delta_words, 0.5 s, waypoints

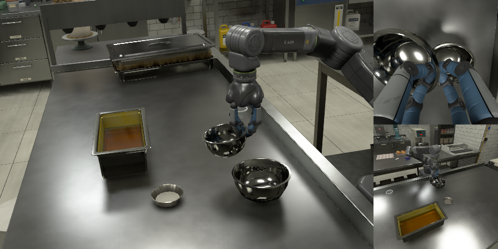R 125 520 1053, -1 100 0, 66 1 -76, 0, tips 0 -7 146, 9 2 145, 0 8 146, -8 -1 145. Camera 684, -3 42 91, 100 7 0

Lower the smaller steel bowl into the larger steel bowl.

R right 82 down 13 near 61 ccw 7t500522484i469498476m500468475r534502472
